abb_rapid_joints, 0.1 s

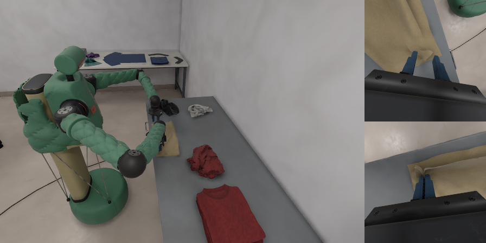R joints 98 53 -115 127 81 -72 74, 592 -211 839, 0 0 -100, -1 100 0, 2. L joints 80 46 -92 126 -102 86 -48, 591 122 855, 0 0 -100, -78 62 0, 38. Torso joints 628. Base. Camera 492 -1208 1814, 20 79 -58, 98 -21 5
T_ROB_R: MoveAbsJ [97.7,53.3,-115.0,127.4,81.4,-72.4,74.1], vmax, fine, tool0;
T_ROB_R: g_MoveTo 2.0;
T_ROB_L: MoveAbsJ [80.0,46.4,-92.3,126.4,-101.8,86.0,-48.1], vmax, fine, tool0;
T_ROB_L: g_MoveTo 37.9;
Set_torso [628.4];
Set_base [0.0,0.0,0.0];

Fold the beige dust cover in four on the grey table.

T_ROB_R: MoveAbsJ [97.7,53.4,-115.0,127.4,81.5,-72.4,74.1], vmax, fine, tool0;
T_ROB_R: g_MoveTo 0.0;
T_ROB_L: MoveAbsJ [80.0,46.9,-92.6,126.9,-102.0,85.9,-39.0], vmax, fine, tool0;
